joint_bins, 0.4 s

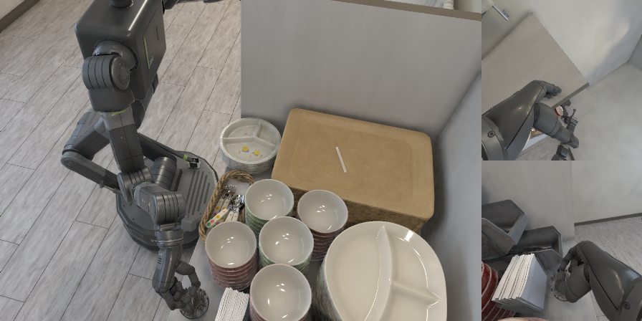R joints 15 25 47 106 -14 -82 83, 345 -706 129, 61 -33 -72, -49 -87 -2, 0, tips 17 36 107, 19 52 108, 6 43 71, -10 40 63, -22 39 57. L joints 53 56 -29 131 114 -30 69, 344 53 443, -38 -92 6, -93 37 -4, 96, tips 15 12 123, 21 -106 124, 4 -106 125, -13 -107 122, -28 -104 102. Torso joints 256. Camera 492 -954 983, -8 61 -78, 99 13 0

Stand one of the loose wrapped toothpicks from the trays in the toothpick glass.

124 121 129 122 126 141 132 1 128 128 128 128 128 128 128 128 128 128 128 128 128 128 128 128 128 128 128 128 128 128 255 128 128 128 128 128 128 128 128 128 128 128 128 128 128 128 128
